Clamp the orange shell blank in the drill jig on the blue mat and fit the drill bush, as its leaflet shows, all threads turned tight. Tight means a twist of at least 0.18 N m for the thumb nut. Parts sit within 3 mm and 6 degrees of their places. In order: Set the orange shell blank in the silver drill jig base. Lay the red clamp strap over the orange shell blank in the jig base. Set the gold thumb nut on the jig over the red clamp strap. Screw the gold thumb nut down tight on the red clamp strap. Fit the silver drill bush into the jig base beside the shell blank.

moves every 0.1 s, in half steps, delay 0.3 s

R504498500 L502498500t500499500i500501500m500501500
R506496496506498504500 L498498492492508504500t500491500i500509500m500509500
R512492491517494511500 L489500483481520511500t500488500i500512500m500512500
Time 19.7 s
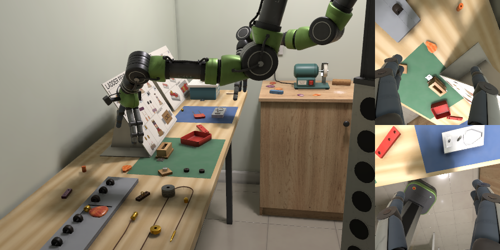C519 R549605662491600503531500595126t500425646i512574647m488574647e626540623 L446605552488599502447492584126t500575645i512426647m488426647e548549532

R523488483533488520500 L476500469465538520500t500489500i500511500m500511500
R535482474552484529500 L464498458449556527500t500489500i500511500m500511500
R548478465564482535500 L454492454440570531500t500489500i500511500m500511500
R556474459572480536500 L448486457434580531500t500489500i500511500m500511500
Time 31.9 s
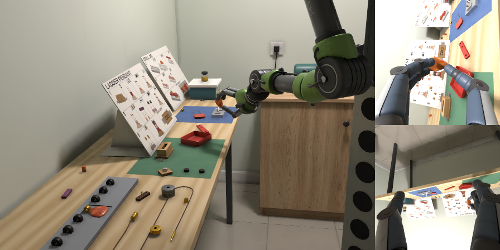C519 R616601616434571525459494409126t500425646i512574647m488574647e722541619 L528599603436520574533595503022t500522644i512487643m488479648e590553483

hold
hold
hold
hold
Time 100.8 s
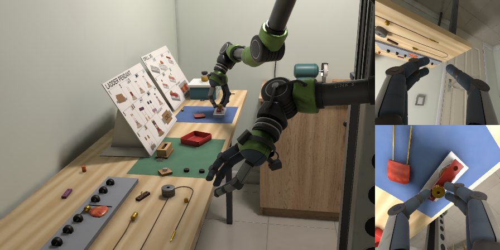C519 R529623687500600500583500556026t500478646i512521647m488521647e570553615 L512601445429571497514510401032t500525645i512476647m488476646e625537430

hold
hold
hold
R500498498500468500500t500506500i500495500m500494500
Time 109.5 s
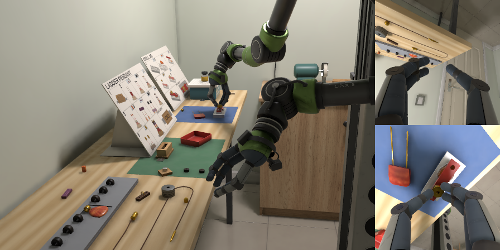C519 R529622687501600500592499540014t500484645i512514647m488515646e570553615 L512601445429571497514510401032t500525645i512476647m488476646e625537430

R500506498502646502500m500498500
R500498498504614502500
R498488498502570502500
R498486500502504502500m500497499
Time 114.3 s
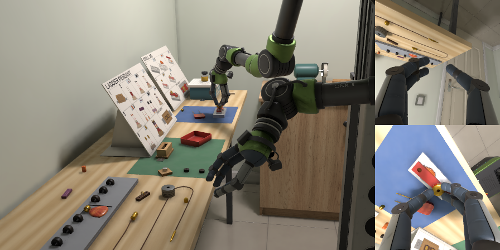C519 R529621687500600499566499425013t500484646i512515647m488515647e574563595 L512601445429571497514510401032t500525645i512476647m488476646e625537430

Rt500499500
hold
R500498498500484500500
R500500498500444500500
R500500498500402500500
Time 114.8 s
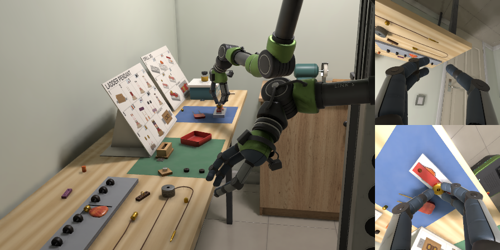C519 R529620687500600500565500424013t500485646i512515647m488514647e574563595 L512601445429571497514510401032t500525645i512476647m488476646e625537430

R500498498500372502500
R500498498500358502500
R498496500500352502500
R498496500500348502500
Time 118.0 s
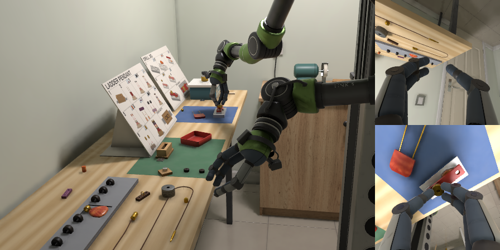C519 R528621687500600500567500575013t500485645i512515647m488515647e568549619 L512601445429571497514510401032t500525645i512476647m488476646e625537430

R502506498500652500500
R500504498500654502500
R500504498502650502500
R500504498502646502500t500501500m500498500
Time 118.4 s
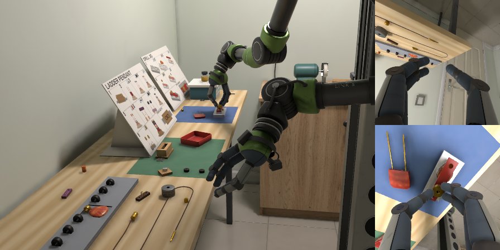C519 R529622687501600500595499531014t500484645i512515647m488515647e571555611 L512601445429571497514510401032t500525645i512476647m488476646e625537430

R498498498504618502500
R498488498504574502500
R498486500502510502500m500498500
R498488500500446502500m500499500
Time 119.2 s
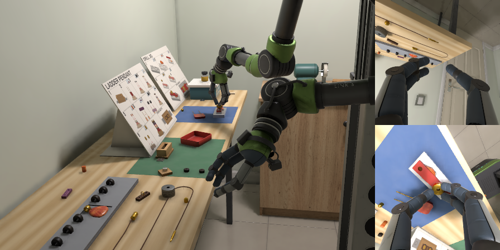C519 R529621687501600499574499433012t500485645i512515647m488514647e574563596 L512601445429571497514510401032t500525645i512476647m488476646e625537430

R498496500500348502500
R500496500498348502500
R500500498498368502500
R500508496498412502500
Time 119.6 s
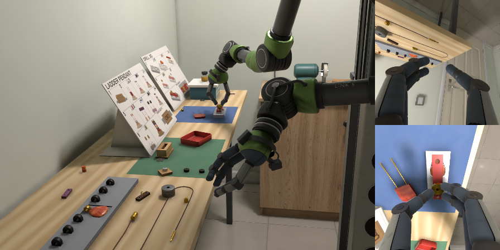C519 R529621687501600500600499505013t500485645i512515647m488514647e573558606 L512601445429571497514510401032t500525645i512476647m488476646e625537430

R500516496498476500500
R500512498500550500500
R500508498500606500500
R502506498502638500500
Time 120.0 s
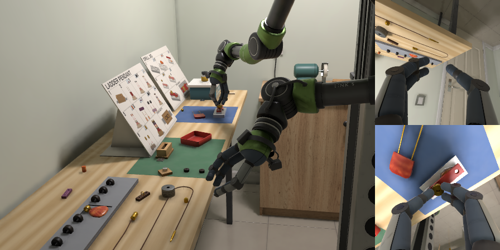C519 R529621687500600500568500573013t500485645i512515647m488515647e568550619 L512601445429571497514510401032t500525645i512476647m488476646e625537430

R500506498500650500500
R500506498500654500500t500500501
R500506498500652502500m500499500
R500504498502648502500
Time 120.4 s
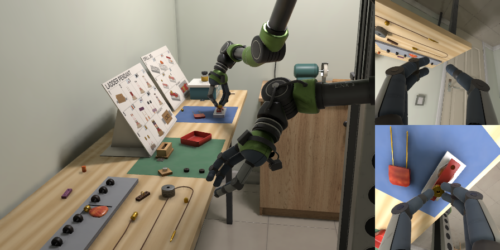C519 R529622687501600500592499539013t500485645i512515647m488515646e571554613 L512601445429571497514510401032t500525645i512476647m488476646e625537430

R500502498504634502500
R498494500504592502500
R498486500m500498500
R500486500502518502500m500499500
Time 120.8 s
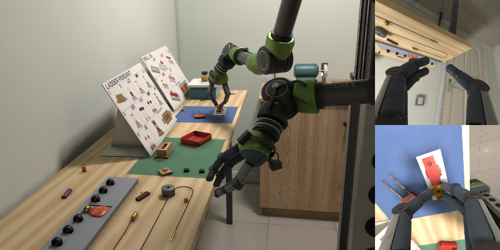C519 R529622687501600499589498455014t500484646i512515647m488515647e574561599 L512601445429571497514510401032t500525645i512476647m488476646e625537430

hold
hold
Rt500500499
hold
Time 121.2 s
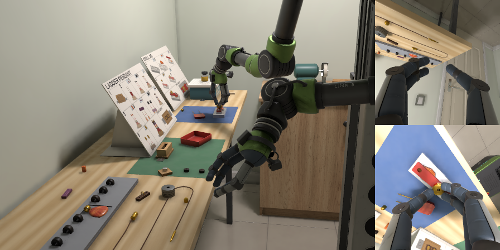C519 R529621687500600500565500424013t500484646i512515647m488514647e574563595 L512601445429571497514510401032t500525645i512476647m488476646e625537430

hold
R500500498500472500500
R500500498500430500500
R500500498500390500500
R500498500500366500500
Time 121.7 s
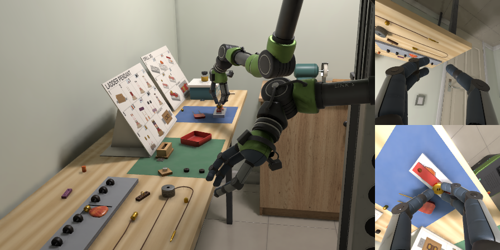C519 R529620687500600500564500424013t500485645i512515647m488514647e574563594 L512601445429571497514510401032t500525645i512476647m488476646e625537430

R500498500500354502500
R500496500500350502500
R498496500500348502500
R500496498500348502500
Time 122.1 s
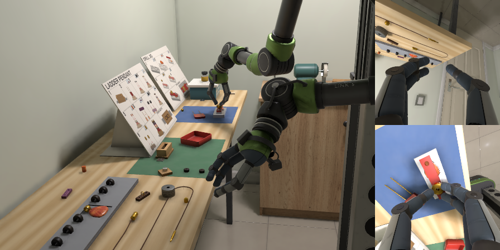C519 R529621687501600500593499465013t500485645i512515647m488514647e574561600 L512601445429571497514510401032t500525645i512476647m488476646e625537430

R500500498498372502500
R500510496498418502500
R500514498498484500500
R500512498500556500500
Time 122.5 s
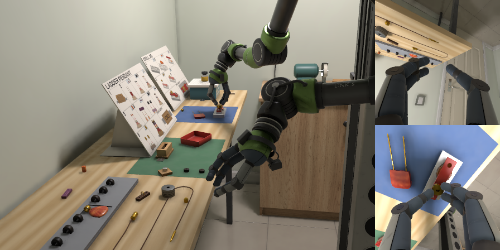C519 R529621687501600501587499549013t500485645i512515647m488514647e570554614 L512601445429571497514510401032t500525645i512476647m488476646e625537430

R500508498500610500500
R500506498500640500500m500501500
R500506498500650500500t500500501
R500506498500652502500
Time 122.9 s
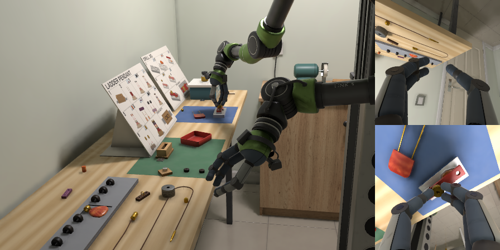C519 R529622687500600500573500569013t500484645i512515647m488514646e568550619 L512601445429571497514510401032t500525645i512476647m488476646e625537430

R500506498502652502500m500499500
R500504498502648502500
R498502498502630502500m500498500
R498492498502588502500
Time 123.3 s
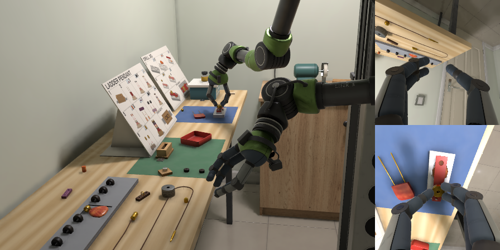C519 R529622687501600500600499495014t500484645i512515647m488516647e573559605 L512601445429571497514510401032t500525645i512476647m488476646e625537430

R498486498502532502500
R500486498502464502500
R500490500502410500500
R500494500502374502500
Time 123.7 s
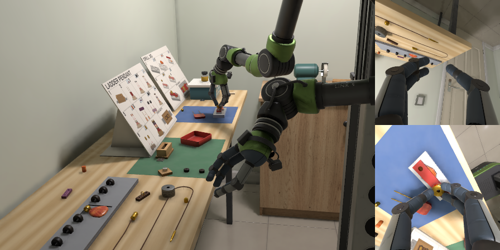C519 R529622687501600499570499428014t500484646i512515647m488515647e574563596 L512601445429571497514510401032t500525645i512476647m488476646e625537430

R500498500500358502500
R498496500500352502500
R498496500500350502500
R500496500500350502500
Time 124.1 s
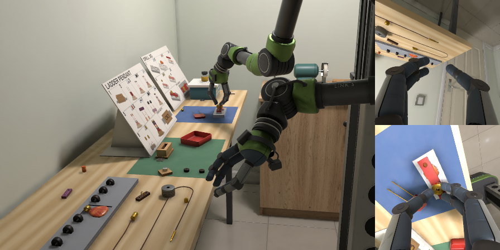C519 R529621687501600499590499457013t500484646i512515647m488514647e574562599 L512601445429571497514510401032t500525645i512476647m488476646e625537430

R500498498498356502500
R500506496498398502500
R500514496498452502500
R500514498500530500500
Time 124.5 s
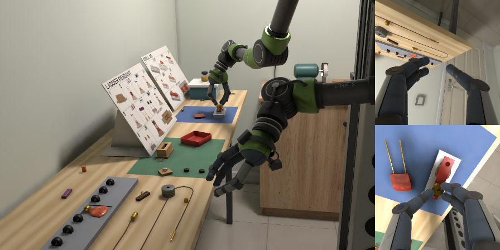C519 R529621687501600501591499541013t500484646i512515647m488514647e571555612 L512601445429571497514510401032t500525645i512476647m488476646e625537430

R500508500500590500500
R500508498500632500500t500501499
R500506498500648500500m500501500
R500506498500652500500
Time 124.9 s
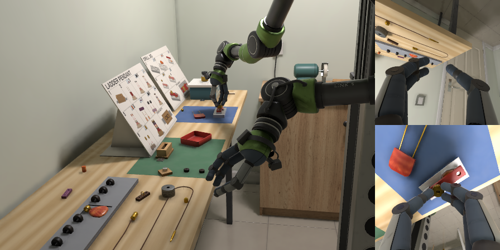C519 R529622687500600500569500572013t500484646i512515647m488514646e568550619 L512601445429571497514510401032t500525645i512476647m488476646e625537430

R500506498500652502500
R500504498502650502500m500499500
R500504498502642502500
R498496498504606502500m500499501
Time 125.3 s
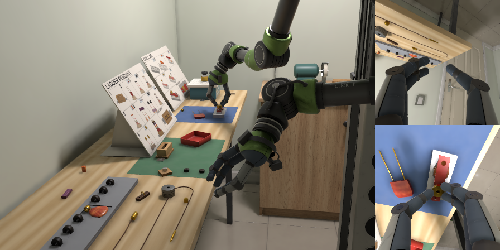C519 R529622687501600500600499503014t500484645i512515647m488515646e572558607 L512601445429571497514510401032t500525645i512476647m488476646e625537430

R498486498
R498486498502490502500t500501501
R500488500500430502500
R500492500500384502500m500500499
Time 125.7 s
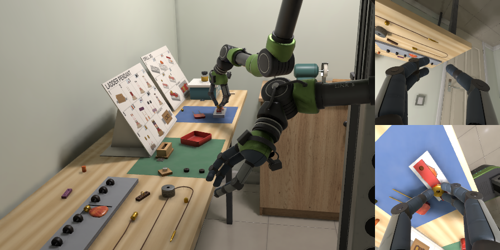C519 R529622687501600499573499431014t500484645i512515647m488515647e574563596 L512601445429571497514510401032t500525645i512476647m488476646e625537430

R500496500500362502500
R498496500502352502500t500499500
R498498500500350502500
R498496500500350502500
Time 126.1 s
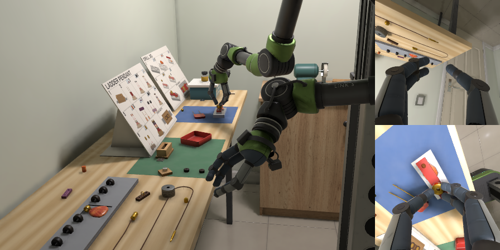C519 R529621687501600499587499450012t500485646i512515647m488514647e574562598 L512601445429571497514510401032t500525645i512476647m488476646e625537430

R500496498498350502500
R500502498498380502500
R500512496498426502500
R500516496498500500500
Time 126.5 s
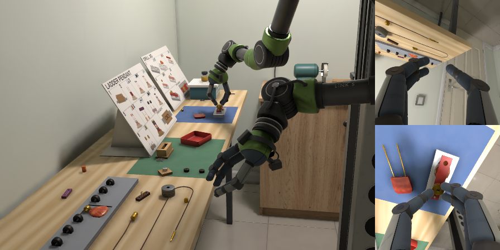C519 R529621687501600500594499533013t500484646i512515647m488515646e571556611 L512601445429571497514510401032t500525645i512476647m488476646e625537430

R502510498500568500500
R502508498500620500500
R502506498500644500500m500499501
R500506498500652500500
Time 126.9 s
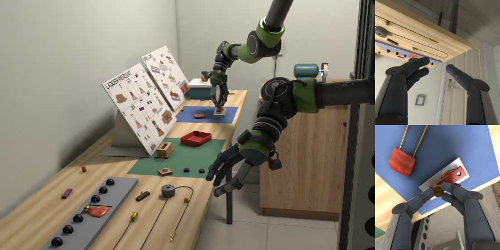C519 R528622687500600500567500575013t500484646i512515647m488515646e568549620 L512601445429571497514510401032t500525645i512476647m488476646e625537430

R500504498500654500500t500501500
R500504498502650502500t500501499m500498500
R500504498502646502500t500502499
R498500498504622502500
